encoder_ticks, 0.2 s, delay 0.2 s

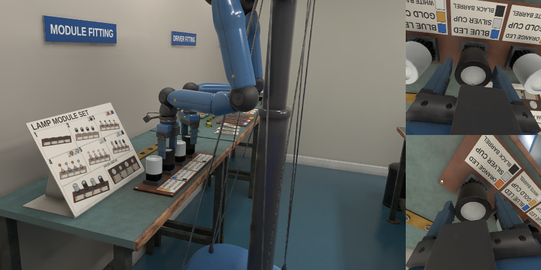R joints -39 -20 111 0 -92 171, 261 -70 889, 0 0 -100, -74 67 0, 75. L joints -16 -25 115 0 -90 -171, 270 162 890, 0 0 -100, 12 99 0, 75. Torso joints 830. Base. Camera -236 1381 1314, 28 -93 -25, -95 -30 4
1606,1825,3316,2048,1004,3992,75,1869,1762,3360,2048,1022,103,75,830,0,0,2048

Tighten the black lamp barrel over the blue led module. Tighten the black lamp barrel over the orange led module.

1607,1824,3345,2048,977,3991,75,1869,1760,3386,2048,999,103,75,830,0,0,2048
